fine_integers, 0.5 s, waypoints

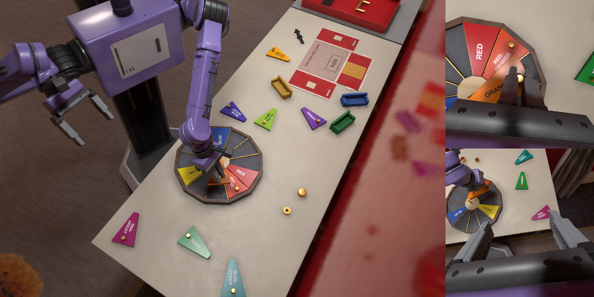R 386 -272 372, 61 19 -77, 36 -93 5, 94. L 585 -13 107, 37 13 -92, 32 -95 -1, 12. Base. Camera 979 -298 1029, -43 33 -84, 60 80 0
38637,-27234,37170,-28282,-5597,-10441,9400,58484,-1344,10749,-29681,-4889,-6092,1224,0,0,0

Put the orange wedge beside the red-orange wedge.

38643,-27216,37164,-28277,-5601,-10437,9400,60132,-3836,7174,-30188,-3117,-6296,5,-1,0,3
